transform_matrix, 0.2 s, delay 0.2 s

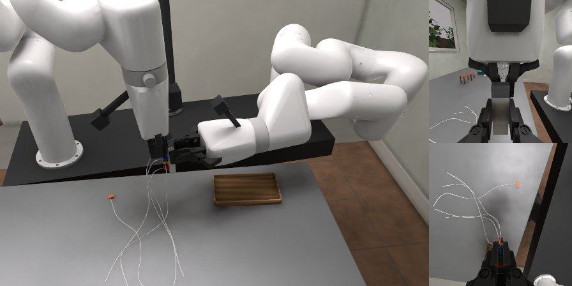R 357 -66 966, 1 2 -100, -100 -10 -1, 8. L 358 -21 943, 9 -100 0, -100 -9 0, 24. Camera 931 -78 1420, -76 17 -62, 22 98 0
right matrix: 0.097 -0.995 0.007 0.357 -0.995 -0.097 0.024 -0.066 -0.023 -0.010 -1.000 0.966; gripper: 0.008
left matrix: 0.001 -0.996 0.089 0.358 0.003 -0.089 -0.996 -0.021 1.000 0.001 0.003 0.943; gripper: 0.024

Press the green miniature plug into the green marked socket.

right matrix: 0.089 -0.996 0.006 0.358 -0.996 -0.088 0.016 -0.066 -0.016 -0.007 -1.000 0.966; gripper: 0.021
left matrix: 0.001 -0.996 0.090 0.358 0.003 -0.090 -0.996 -0.020 1.000 0.002 0.003 0.943; gripper: 0.000
